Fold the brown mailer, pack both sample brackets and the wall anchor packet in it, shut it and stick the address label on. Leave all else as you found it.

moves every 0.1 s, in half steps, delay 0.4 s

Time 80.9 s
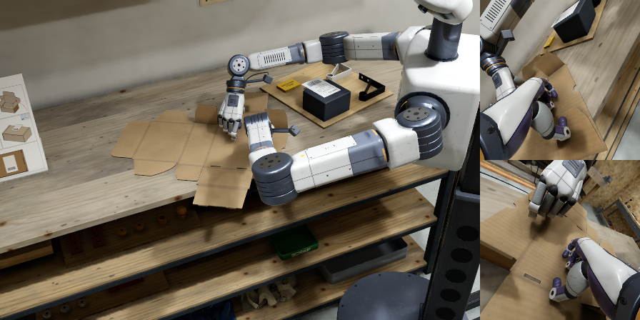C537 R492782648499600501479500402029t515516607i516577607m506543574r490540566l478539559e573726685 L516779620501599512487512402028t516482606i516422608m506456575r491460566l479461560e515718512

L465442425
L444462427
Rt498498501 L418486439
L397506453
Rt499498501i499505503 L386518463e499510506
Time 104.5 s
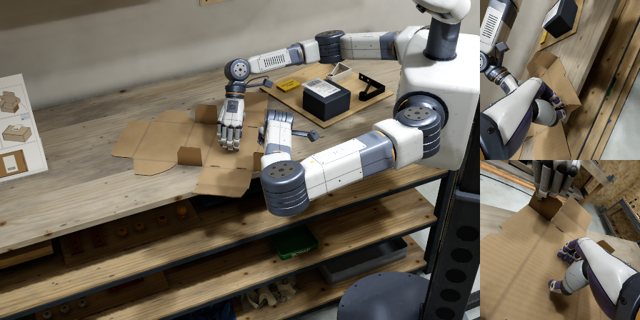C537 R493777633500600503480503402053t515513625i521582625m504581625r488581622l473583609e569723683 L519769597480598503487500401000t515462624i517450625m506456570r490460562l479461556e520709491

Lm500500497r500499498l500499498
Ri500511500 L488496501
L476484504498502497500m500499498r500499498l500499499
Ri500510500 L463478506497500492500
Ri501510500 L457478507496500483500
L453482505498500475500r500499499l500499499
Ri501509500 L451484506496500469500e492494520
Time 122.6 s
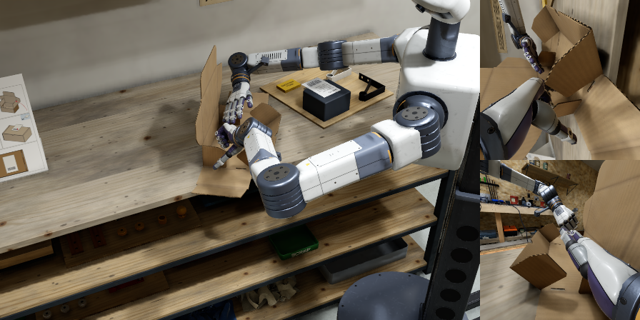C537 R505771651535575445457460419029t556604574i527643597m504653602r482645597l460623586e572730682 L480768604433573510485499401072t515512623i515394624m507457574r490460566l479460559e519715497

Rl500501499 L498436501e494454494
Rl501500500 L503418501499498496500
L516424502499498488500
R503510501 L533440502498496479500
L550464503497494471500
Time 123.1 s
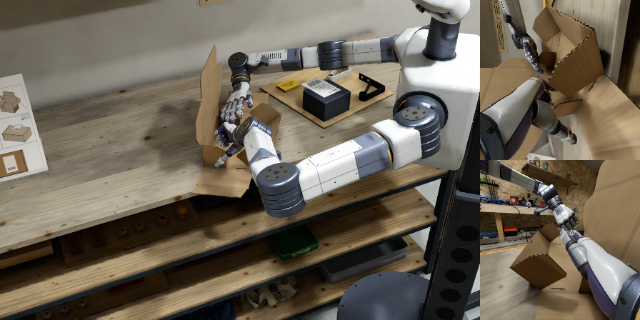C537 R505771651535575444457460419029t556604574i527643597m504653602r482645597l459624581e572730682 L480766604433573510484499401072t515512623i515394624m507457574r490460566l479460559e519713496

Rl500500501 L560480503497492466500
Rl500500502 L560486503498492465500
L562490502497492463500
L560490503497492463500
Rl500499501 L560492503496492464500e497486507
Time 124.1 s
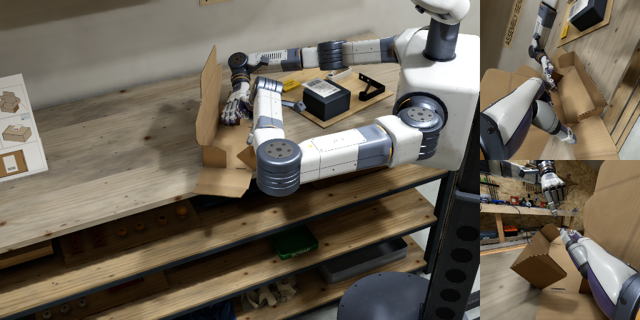C537 R505771651536575444457460419029t556604574i527643597m504653602r482645597l460624583e572730682 L506746604470595502494501400072t515512623i515394624m507457574r490460566l479460559e517698497

hold
Rl499500500
Rl500497503
hold
hold
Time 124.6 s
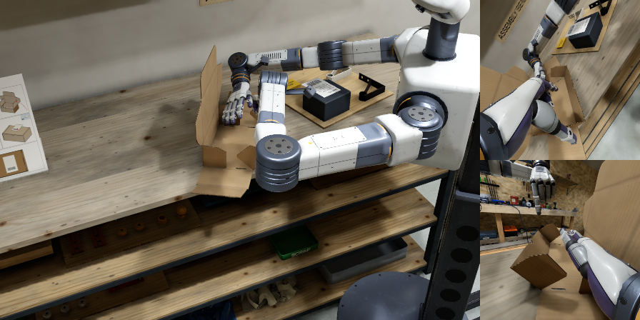C537 R505771651536575444457460419029t556604574i527643597m504653602r482645597l460623585e572730682 L518744604491600499499499400072t515512623i515394624m507457574r490460566l479460559e517697498

Rl500501499 L497502499
L497500499
Rl500502498
Rl500502498
hold
Rl501500499
Rl501499500 Lm500500501
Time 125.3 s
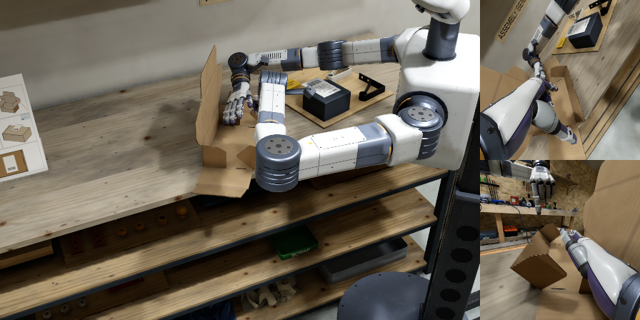C537 R505771651536575444457460419029t556604574i527643597m504653602r482645597l460621588e572730682 L518744604491600499499499400072t515512623i515394624m507457574r490460566l479460559e517697498

Rl500500498 Li502500500m499499512r500501505l500501501
Rl499502496 Li504500500m498488532r499499525l501503513
Rl499503496 Li505500500m498461546r496474550l499492538
Rl499504495 Lm498441537r496440548l495459547
Rl500501500 Lm500457518r498440528l491434527
Rl500499502 Lm500476502r501465506l492445505
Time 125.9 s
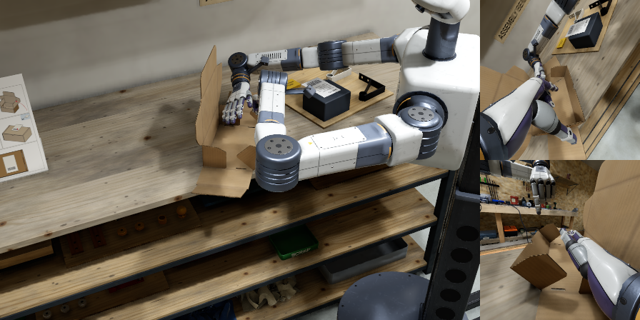C537 R505771651536575444457460419029t556604574i527643597m504653602r482645597l461622585e572730682 L518744604491600499499499400072t515512623i517395624m506457582r490461570l479461560e517697498

Rl501497504 Lm500489499r501485498l498472493
Rl500498502 Lr500492498
Rl500500501 Lm500496500l501497498
Rl500500501 L510512515502496499500
Rl500500501 L535528542502492499500
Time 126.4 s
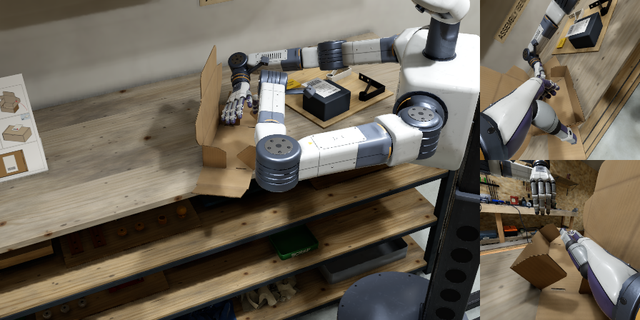C537 R505771651536575444457460419029t556604574i527643597m504653602r482645597l460624583e572730682 L518744604491600499499499400096t515512623i521394624m504400625r487401623l471400605e517697498

Rl500499501 L555542562500490500500
L563546569498490501500
Rl500499501 L558548565500490500500e486520579
Rl500500499 L550552560500488500500
L539558555500488500500
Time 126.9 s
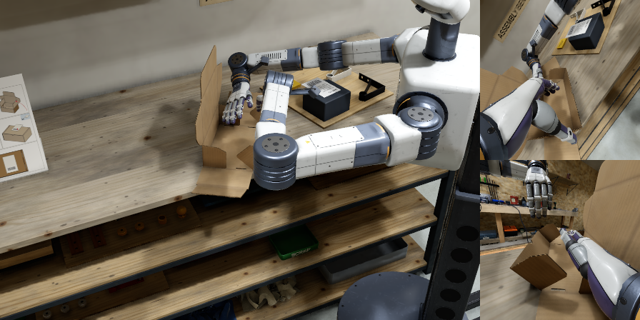C537 R505771651536575445457461419029t556604574i527643597m504653602r482645597l460624585e572730682 L523747609492600500503500400096t515512623i521394624m504394625r487393621l472396602e516698502

L530562552501488502500
L521560549501488502500
Rl500501499 L511554545500488500500
L491534537502492499500
L468506521
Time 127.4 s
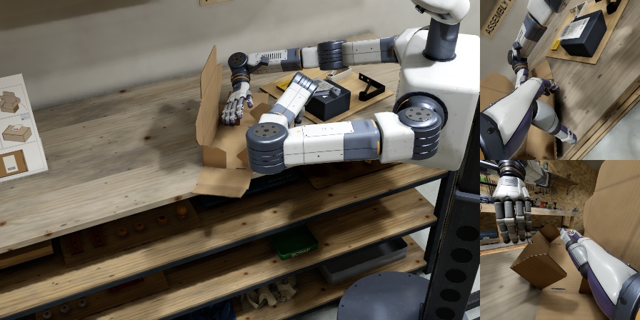C537 R505771651536575445457460419029t556604574i527643597m504653602r482645597l460623585e572730682 L537761625492600498513499401096t515512623i521394624m504394625r487393621l472396602e512704523

L452486511
Rl500499501 L445480508l500498499
L442484510r498498500e497476495
Rl500500501 L440490511l501499500
R500516500499500498500 L450496507r497498500l501503502
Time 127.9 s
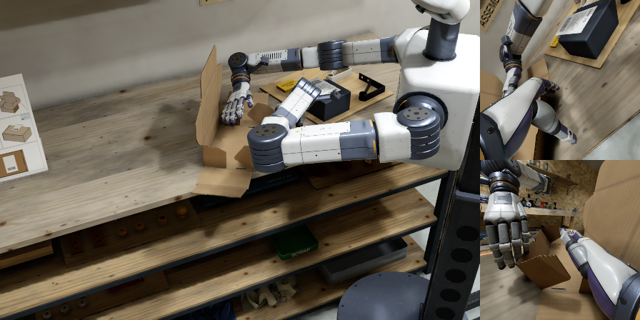C537 R505771651536575444457460419029t556604574i527643597m504653602r482645597l460624584e572730682 L536768633492600498520500402096t515512623i521394624m504394625r489394621l471395602e513712533

R496524501502500511500l500499502 L473500503l501503502
R494530502503500519500l500500501
R494532502504500524500
R492534503504500524500l501497503e519512511 Lr496497500
R492534503503502527500l500499500e520512516 Lr496497499
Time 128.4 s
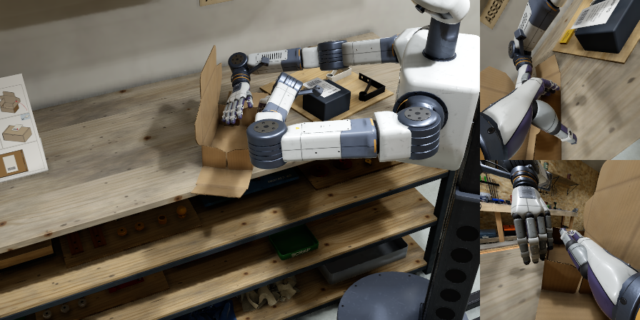C537 R505772651534576445458460418029t556604574i527643597m504653602r482645597l460624584e572730682 L524765635492600499519500402096t515512623i521394624m504394625r489394622l472395602e513708532

R495530503503502519500l500499501
R499524503500500507500l499503497 L494502502r496497499
R503518501
Rl499503496 Lr495496499
Rl500502497
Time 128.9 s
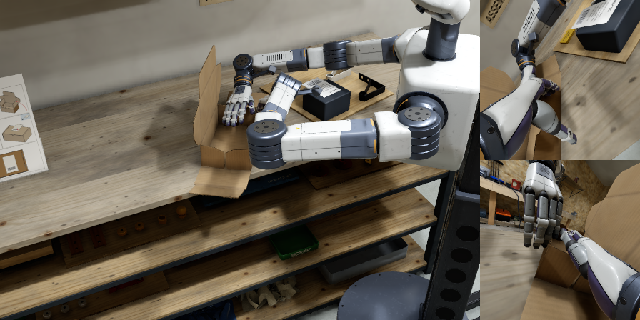C537 R502777652511586450470455416029t556604574i527643597m504653602r482645597l461619590e577733686 L524765635492600499519500402096t515512623i521394624m504394625r489394622l472395602e513708532

Rl500502496 Lr495496498
Lr495495498
L499502498l502501500
Rl499503495 L519500485499502498500
Rl499503495 L536496464499506498500
Rl499503495 L525488433498512497500r498498499l502500500
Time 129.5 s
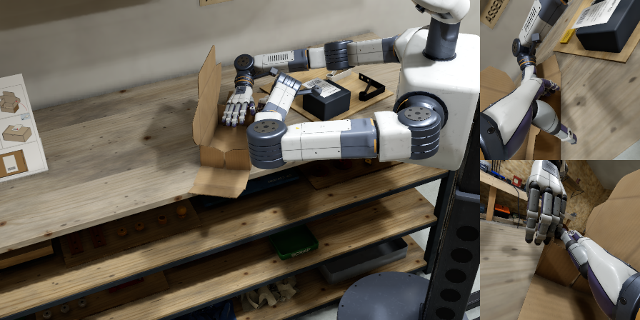C537 R501777652509586450471454416029t556604574i527643597m504653602r482645597l461621588e578733687 L524765635492600499519500402096t515512623i521394624m504394625r488395622l471395602e513708532

Rl499503494 L500478406499518496500r502502501l500498499e502476402
Rt499500500l499504493 L484472393500522493500r503503501e509468381
Rl499504492 L483474391500522493500r503504501l499500500
Rt498501501l499504493 L482474394500522493500l500501501
Rt501500501l500503493 L482472394499522491500
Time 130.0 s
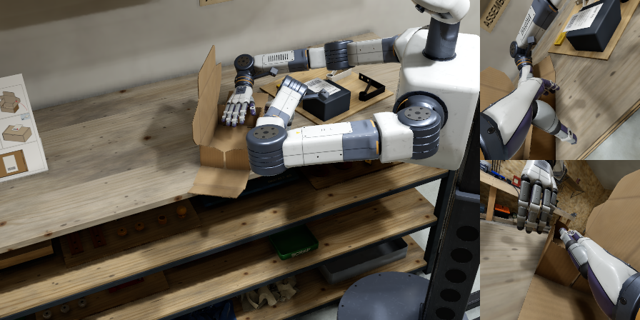C537 R501777652509586450471454416029t556604574i527643597m504653602r482645597l460623586e578733687 L529763625492600498513499401096t515512623i521394624m504394625r484389620l472395602e513708525

Rt500500501l500503493 L479474393499522491500
Rt499500500l500503493 L472476396498520494500
Rl499503492 L456484402499516496500
Rl499503493 L441492407499510496500e544494432
Rl499502494 L428500413
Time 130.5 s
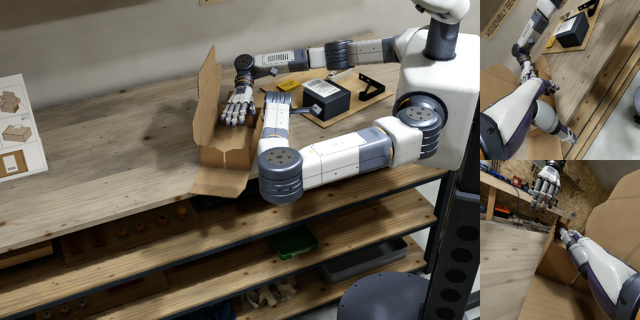C537 R501777652509586450471454416029t556604575i527643597m504653602r482645597l460626581e578733687 L524756597498600500494500400096t515512623i521394624m504394625r487393621l472395602e518702494

Rt499501500l499501495 L421504421
Rl499501496 L416506421
Rt499500500l499500497 L417506423
Rt500500501l500500497 L417506423
Rt501500500l500500497 L416506421
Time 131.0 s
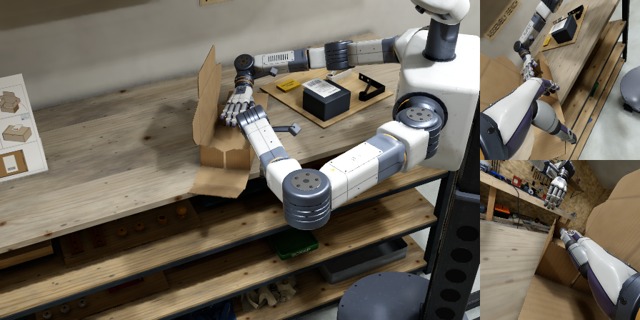C537 R501777652509586450471454416029t555604574i527643597m504653602r482645597l459629576e578733687 L511753573500600500484500401096t515512623i521394624m504394625r487393621l472395602e530701474

Rl500500497 L416506421e506496494
Rl500501496 L423506428
Rt501499500l501498502 L448504455
Rt501500500l501497504
Rt499500500l501496506
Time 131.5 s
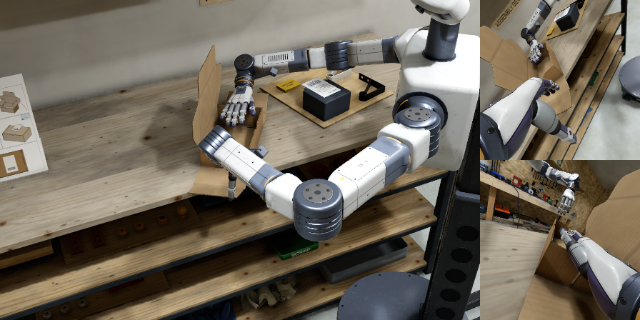C537 R501777652509586450471454416029t556604574i527643597m504653602r482645597l459629576e578733687 L490754552500600500484500401096t515512623i521394624m504394625r487393621l472395602e535703468

Rl501497506
hold
Rl500498504
Rt499501501
Rt500500501l500499502 Li501500500r500501501
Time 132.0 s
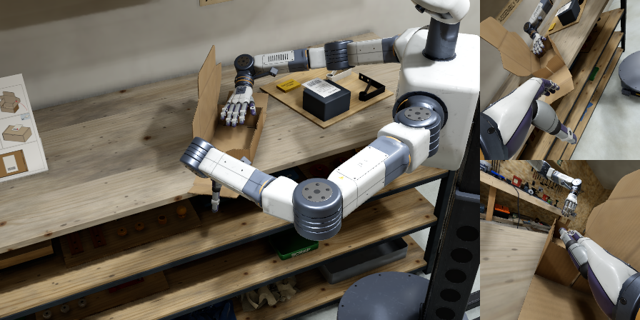C537 R501777652509586450471454416029t556604574i527643597m504653602r482645597l460626579e578733687 L482755544500600500484500401096t515512623i521394624m504394625r487393621l472395602e535703468

Rl500499502 Lm501500500r500522501l501508504
Rt497501500l500500501 Li502500500r501553486l503537506
Rt498501500l500499501 Li502500500m502500500r502560460l507561486
Rt501500500l500499501 Lr503540447l506554458
Rt501500500 Lr502514461l505526457
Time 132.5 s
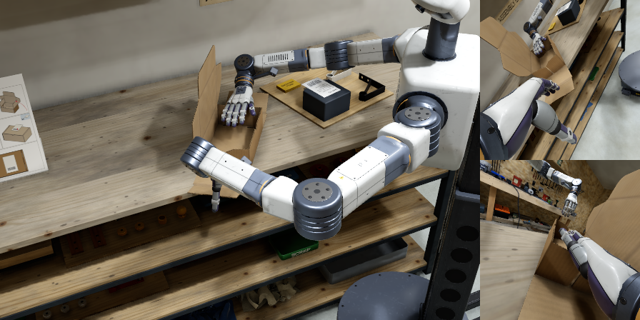C537 R501777652509586450471454416029t556604575i527643597m504653602r482645597l460623584e578733687 L482755544500600500484500401096t515512623i521394624m504394625r487394622l472396602e535703468

Rt501499500 Ll501504474
Lr500500495
Rt497501500 Lr500500498
Rt494503500 Ll500500498
Rt498501500l500501500 L494506499l500500498
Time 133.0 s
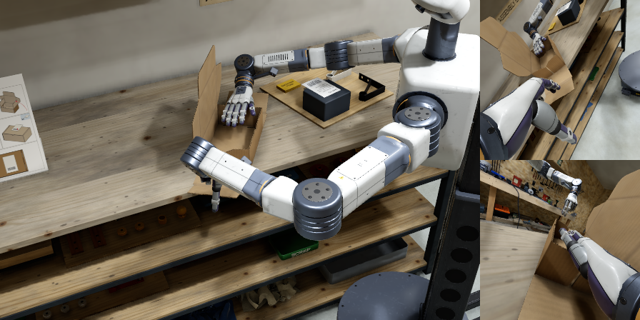C537 R501777652509586450471454416029t556604575i527643597m504653602r482645597l460622586e578733687 L482755544500600500484500401096t515512623i523395624m506394625r490460569l479462567e535703468

L473530492l500500498
L454556485l500500498
Rt502499500 L457572486
Rl501499501 L473570492
L488564496
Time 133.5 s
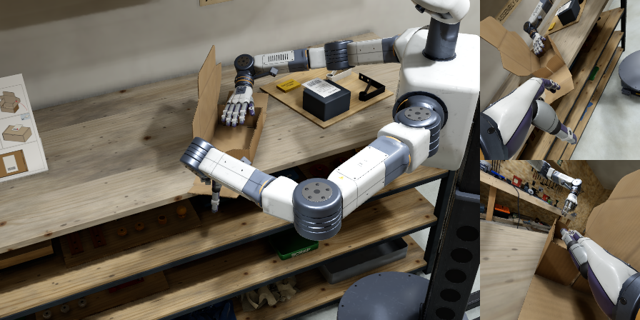C537 R501777652509586450471454416028t554605574i527643597m504653602r482645597l460623585e578733687 L481756544500600500484500401096t515512623i523394624m506394625r490460566l479461562e535703468

Rl500500499 L496558501
L498538501
hold
Rt500501500
Rl500500501
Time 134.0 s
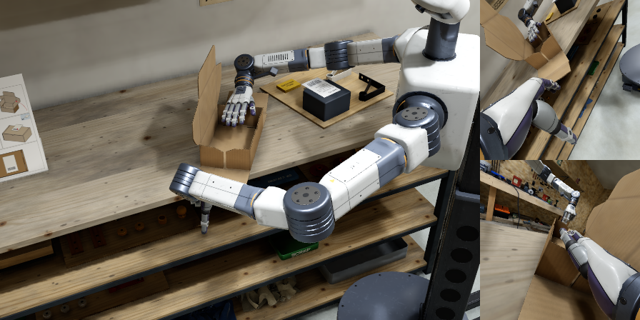C537 R501777652509586450471454416029t556604574i527643597m504653602r482645597l461622586e578733687 L474772541500600500484500401096t515512623i523394624m506394625r490460566l479461560e531709473

hold
Rt500499500l500501500
Rt500500501
Rt499500500l500499501 L498502504
Rl500499500 L501502516e493496507
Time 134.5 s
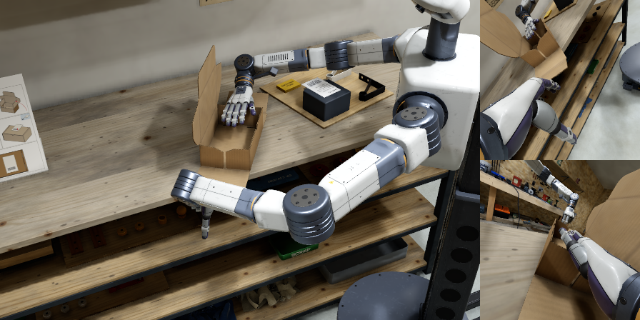C537 R501777652509586450471454416029t557604574i527643597m504653602r482645597l460623585e578733687 L474776541500600500484500401096t515512623i523394624m506394625r490460566l479461560e531711473

Rl500497502 L503500529e492496510
Rt499501500l499502497 L504490531504502499500e493494507
Rt500500501l499503495 L503482527511502498500
Rl499504493 L504470528518500495500
L504464536523500494500m501495499
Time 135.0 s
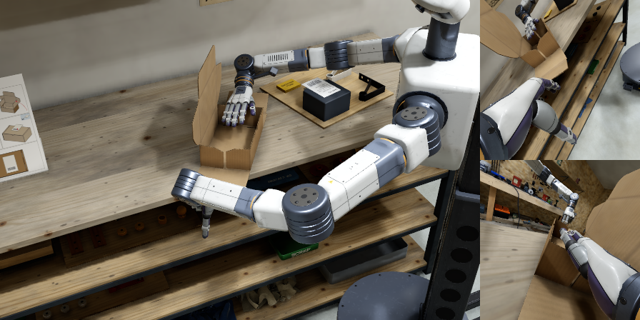C537 R501777652509586450471454416029t555604574i527643597m504653602r482645597l461621588e578733687 L474776543500600500484500401096t515512623i523394624m506394625r490460566l479461560e531711473

Rt501499500l500502497 L504464538524500496500m501495499
Rl500502497 L505466540524500496500
Rt500500499 L506470542524500496500
Rt499501500l500502496 L507476543522500497500
R503514501t501500500l500502497 L507480546522500497500m500498500
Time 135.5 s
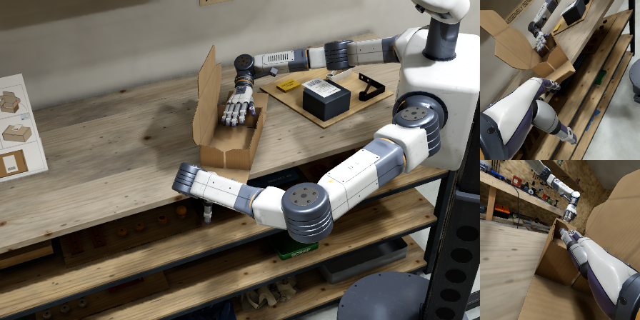C537 R501777652509586450471454416029t556604575i527643597m504653602r482645597l460622587e578733687 L476768551503599514484514402096t515512623i523394624m506395625r490460566l479461560e531710474

Rt499500501 L507480546521500496500
Rl500499500 L507486546519500497500
R502512496 L507490546518500498500e493512512
Rl499502497 L506492549517500496500e489512517
R502512499 L507492546515502497500e491510516
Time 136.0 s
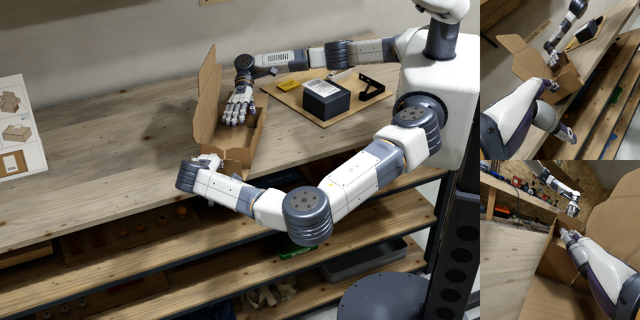C537 R501777652509586450471454416029t556604574i527643597m504653602r482645597l461621588e578733687 L478761562505594534485534407096t515512623i523394624m507393625r490460566l479461560e531713474

L503496529509500499500
Li500499500
hold
Rt500500499
hold
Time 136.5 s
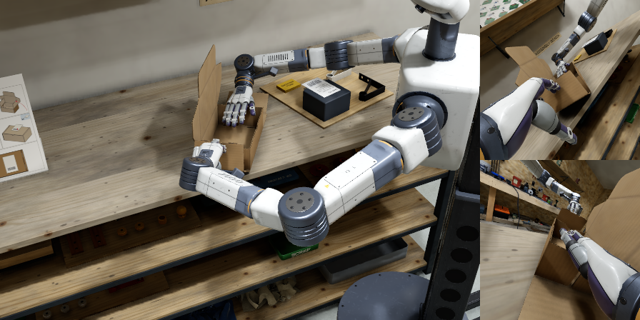C537 R501777652509586450471454416029t555604575i527643597m504653602r482645597l461620589e578733687 L480757574508588547486548413096t515512623i523395624m506394625r490460566l479461560e529716477

hold
Rt502499500 Lm499499499
Rt503499500
R503512501t503499500 Lm499499500
Rt503499500 L499502503e504520502
Rt501499500 Le506536506
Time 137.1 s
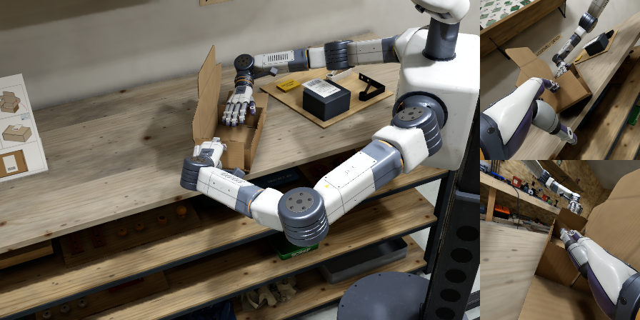C537 R501777652510586450471454416029t555604574i527643597m504653602r482645597l461620589e578733687 L480757574508588548486548414096t515512623i524394624m507393625r490460566l479461560e529717478

Le507540507
Rt499500501 Le506536508
Rt496502501 L498502504e508538509
Rt494502501 Lm501500500e507542514
Rt495502500 Le507542517
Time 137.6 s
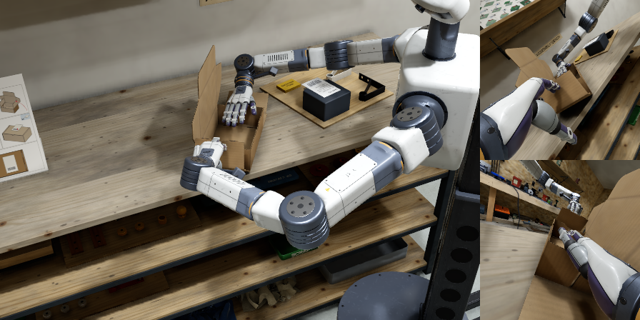C537 R501777652510586450471454416030t559603574i527643597m504653602r482645597l461620589e578733687 L480757574508588548486548414096t515512623i523394624m506393625r490460566l479461560e530720478

Rt495501500
Rt496501500
Rt498500500
hold
hold
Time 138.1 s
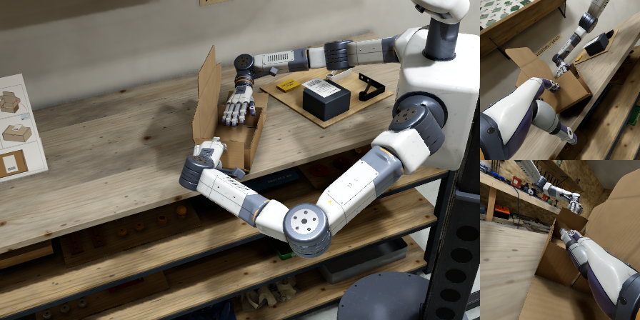C537 R501777652510586450471454416029t554604574i527643597m504653602r482645597l460620588e578733687 L480757574508588548486548414096t515512623i523394624m506394625r490460566l479461560e532731481

Rt501500500
L498500511501500504500t500495501i500509502m500505500
Rt502500500 L497488543506502520500
Rt500501500 L496480577510502537500i500508501m500505500
Rt499500500 L498482598508500545500t500493500i500504499m500505500
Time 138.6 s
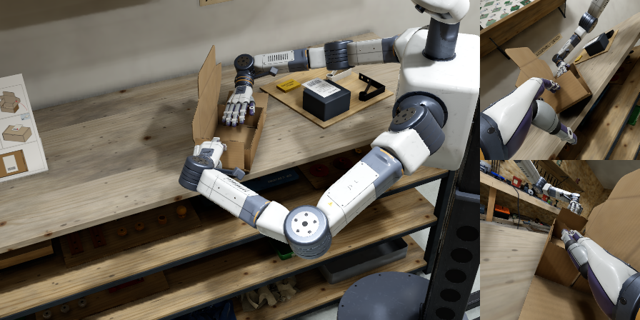C537 R501777652510586450471454416028t551605574i527643597m504653602r482645597l460620588e578733687 L480757574508588548486548414096t515512623i524394624m506394625r490460566l479461560e533731481

L499494604508500548500i500503499m500505500
L499510592508500548500t500494500i500504500m500505500
L498526576506500549500t500494500i500506500m500505500
L497536557504498545500t500493500i500506500m500505500
R502512499l500502497 L501540545498494540500t500494500i500506500m500505500
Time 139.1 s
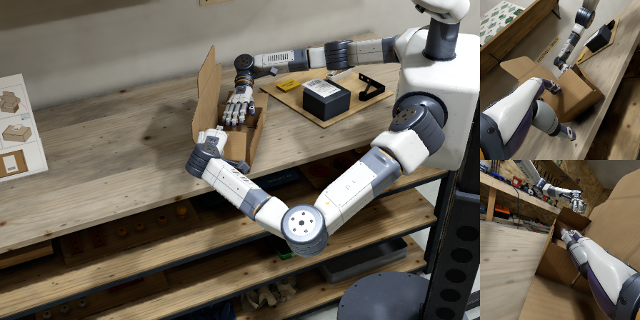C537 R502777652510586450471454416028t553605574i527643597m504653602r482645597l460621588e578733687 L480754587490585552475549416088t515506624i524405626m507400625r490460566l479461560e531734485

Rt501500500 L504540538488488529500t500494500i500507500m500505500
L507538532482484517500t500494500i500506500m500505500
L508534519482484509500t500495500i500506500m500505500e486482504
Rt499500501 L506528506484486506500t500495500i501500500m500505500e489484502
L504524499485488503500t501500500m500505500
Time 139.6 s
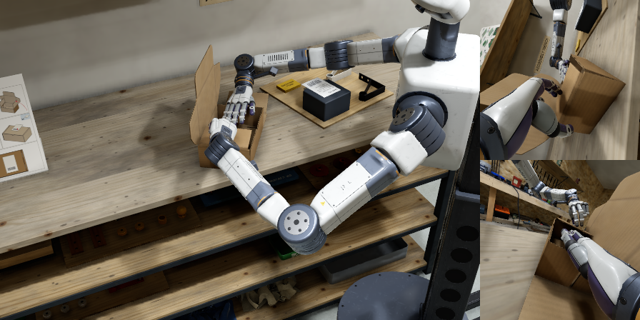C537 R501777652510586450471454416028t552605574i527643597m504653602r482645597l460621588e578733687 L479759606457571555458538418070t515495624i523411625m506408625r490460566l479461560e531741493

L503522498484488501500t500501500m500505500
Rt499500500 L502518499484488501500m500505500
L502512499485488503500m500505500
Rl499503496 L502510499485488503500m500505500
L501510497485488503500m500505500
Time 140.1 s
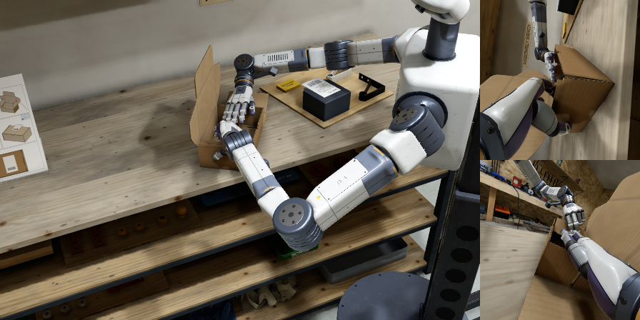C537 R501777652510586450471454416029t553605574i527643597m504653602r482645597l461621588e578733687 L480766609444573539466522409059t515490624i523416625m506416625r490460566l479461560e528738494

L501508497487488502500m500505500
L499504496487490502500t500498500i500501500m500501500
L498500497488490501500t501491500i500505500m500503499r500500499l500499499
L497498495489492502500r500500498l500499498
Rl500502496 L496498491494494502500t500492500i500505500m500505499r500500497
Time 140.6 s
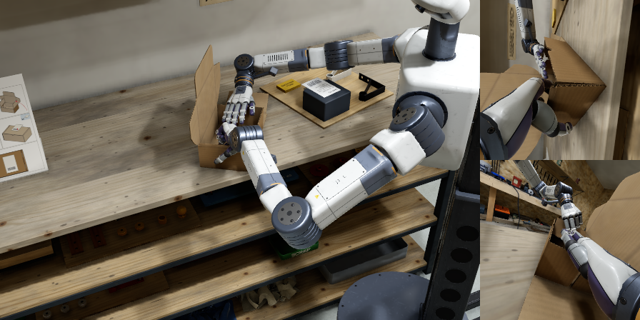C537 R501777652510586450471454416029t552605574i527643597m504653602r482645597l461621588e578733687 L481769608439576522476509403057t515492624i524415625m506424625r490460566l479461560e528739497

Rl500502496 L497498488t500495499i499505500m500505499l501500498
Rl499502495 L496498486t500496499i499505500m500506499
Rt500501499l499502495 L494498487t500496500i500505500
Rl499502495 L494500492i500505500m500506499
Rl500502495 Lt500498500m500506499
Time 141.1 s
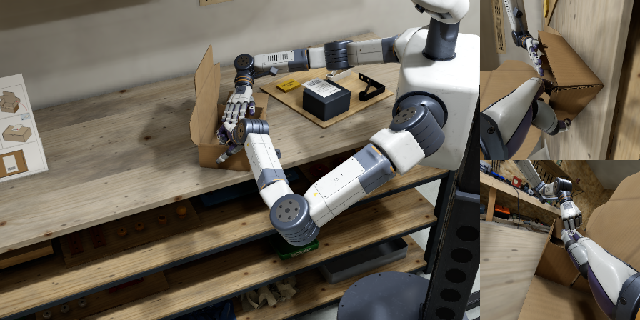C537 R501777652510586450471454416029t552605574i527643597m504653602r482645597l460621587e578733687 L481769606437577511483500401046t516483624i524418625m506425625r490460564l478460558e527740499

Rt499500500l499503494 Lt500498500i500505500m500507499
Rl500502494 Li500504500
Rl500500497
Rl500501498 Lt500499500
Rt500500501l500501500 Lt500498500
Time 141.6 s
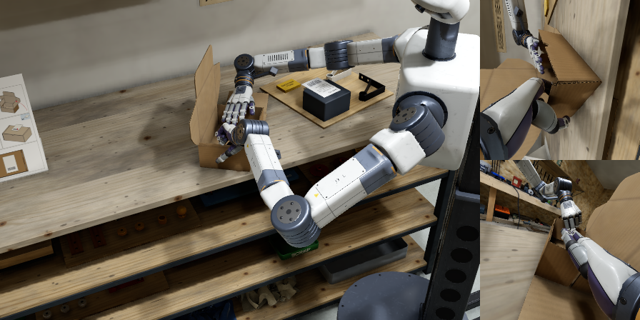C537 R501777652510586450471454416028t552605573i527643597m504653602r482645597l460623585e578733687 L481768604437577510484500401038t516478624i524422625m506428625r490460563l479461557e528739498

Rl500501501 Lt500497499i499504499m499507498r500499499l500500499
Rl500499502 Lt500494499i499507499m499509498
Rl500499502 Lt500494499i500507499m500509498
Rt498500500l500499502 Lr500500499
Rl500499502 L496502498t500495499i500506499m500509498
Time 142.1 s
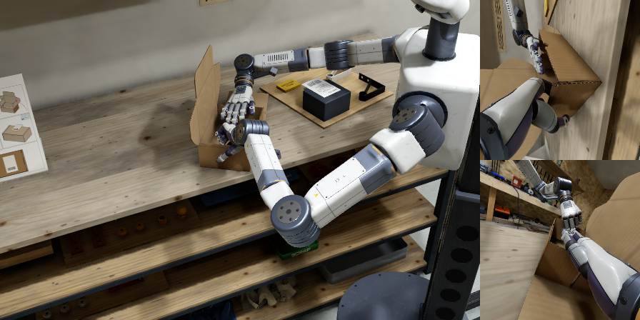C537 R501777652510586450471454416028t552605574i527643597m504653602r482645597l460626579e578733687 L481768604437577510484500401035t516476624i524423625m507428625r490460563l479461557e528739498

Rt499500500l500499502 Lt500495499i499506499m500509498l500499499
Rl500499502 Lt500494498i499507499m499510497
Rl500499502 Lt501492498i499507499m499511497r500500499
Rl500499501 Lt501491498i500507499m499511497
Rl500499501 Lt501490497i500507499m500511496l500500499
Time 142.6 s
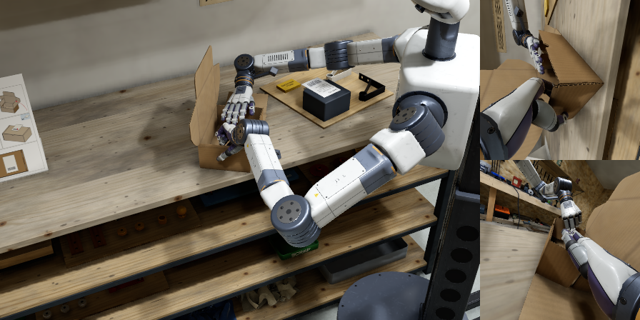C537 R501777652510586450471454416028t550605574i527643597m504653602r482645597l460624583e578733687 L481768604437577510484500401023t516469623i524429625m507433625r490459562l479461556e528739498

Lt501488497i499508499m500512496
Lt501486496i499509498m500513495r499499499
Lt501485496i499510498m499514495
Rl500500501 Lt501484495i499510497m499515494r500499499
Lt501483494i499511497m499516493r500500499l501500499
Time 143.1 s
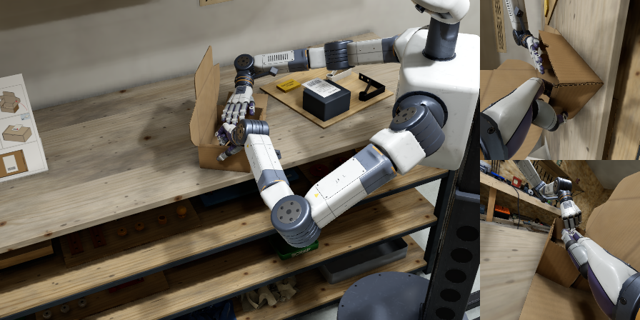C537 R502777652510586450471454416028t551605574i527643597m504653602r482645597l460623585e578733687 L481768604437577511484500401020t516468623i524432625m506435626r490459561l478460555e528739497

Lt502482493m499516493
Rl501498502 Lt502481493i499511497m499517493r500500499
Rl501497503 Lt502480493i498511497
Rl501498502 Lt502479492i498512497m498518492
Rl500501499
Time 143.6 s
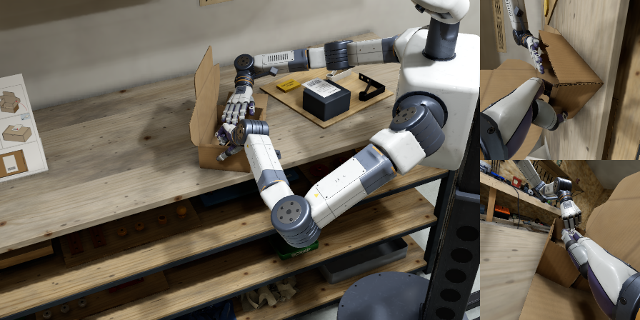C537 R502777652510586450471454416028t551605574i527643597m504653602r482645597l460623585e578733687 L481768604437577510484500401017t516467623i524434625m507436626r490458560l479460554e528739497

Rl500502498 Lt499492502i498507500m497510499r500499499l500499499
Lt499492502i497507500m497508500
Rl499501498 Li496507500m497508500
Rl499501498 Li497507500m498511498
Rl499501498 Lt501491499m501514495
Li501507500
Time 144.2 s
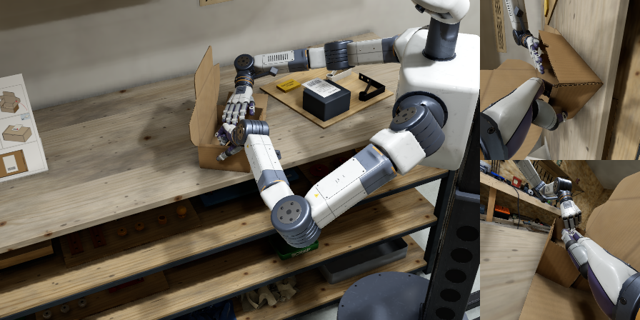C537 R502777652510586450471454416028t551605574i527643597m504653602r482645597l461622587e578733687 L481768604437577511484500401016t515467624i523435625m505438627r490458559l479459553e528739497

hold
hold
hold
hold
Lt504474492i501518495m504513493r500502507l500502506
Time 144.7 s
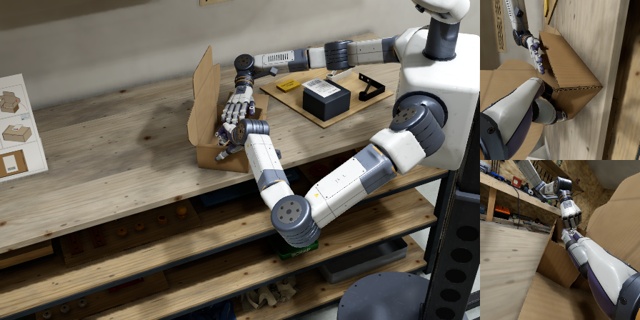C537 R502777652510586450471454416028t551605574i527643597m504653602r482645597l460623584e578733687 L481768604437577511484500401016t512469627i519436628m502439629r490458558l479459553e528739497

Rl500499501 L496506498t506460484i500525491m503520489r500502504l500502504
L496508498t508450474i497530487m501525485r499500500l500500501
Rl501499501 Lr500500497l501499498
Rl501500500 L500508500t507454475r500500497l501499498
Lt507456476m498524486r500499497l501499498
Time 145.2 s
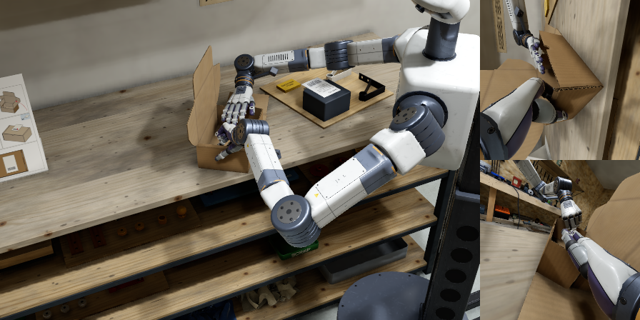C537 R502777652510586450471454416028t551605574i527643597m504653602r482645597l460623584e578733687 L481768604437577510484500401013t513467627i523438628m504440628r490459562l479460556e528739497

Rl500501500 L502510503
L502510503r500499497l500500498
Rl500499501 L501510502
L501512502t509456476r500499498l500500498
hold
